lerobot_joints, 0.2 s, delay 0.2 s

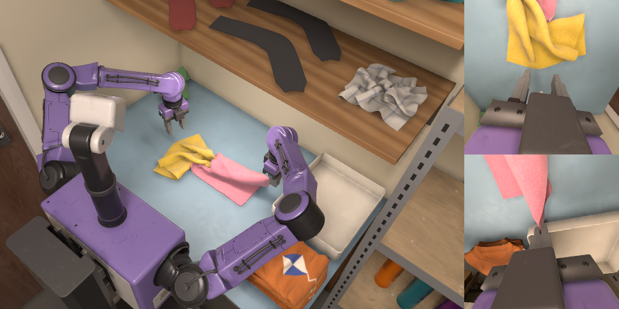R joints 127 29 46 89 -32 -84 -21, 548 -176 116, 0 -2 -100, 100 -5 0, 2. L joints 133 44 46 101 -37 -89 -41, 513 240 130, 1 0 -100, -95 30 -1, 45. Torso joints 642. Base. Camera -197 -507 1189, 53 37 -76, 61 -79 4
{"right_j1.pos": 127.3, "right_j2.pos": 28.9, "right_j3.pos": 46.1, "right_j4.pos": 89.4, "right_j5.pos": -32.0, "right_j6.pos": -84.5, "right_j7.pos": -20.6, "right_grip.pos": 3, "left_j1.pos": 132.9, "left_j2.pos": 44.5, "left_j3.pos": 45.6, "left_j4.pos": 100.8, "left_j5.pos": -36.8, "left_j6.pos": -88.6, "left_j7.pos": -40.5, "left_grip.pos": 47, "t1.pos": 641.6, "forward.pos": 0.0, "left.pos": 0.0, "turn_left.pos": 0.0}

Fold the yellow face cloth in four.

{"right_j1.pos": 127.4, "right_j2.pos": 28.8, "right_j3.pos": 46.1, "right_j4.pos": 89.4, "right_j5.pos": -32.0, "right_j6.pos": -84.5, "right_j7.pos": -20.6, "right_grip.pos": 2, "left_j1.pos": 139.2, "left_j2.pos": 49.9, "left_j3.pos": 41.7, "left_j4.pos": 109.9, "left_j5.pos": -37.5, "left_j6.pos": -89.0, "left_j7.pos": -33.5, "left_grip.pos": 47, "t1.pos": 641.3, "forward.pos": 0.0, "left.pos": 0.0, "turn_left.pos": 0.0}
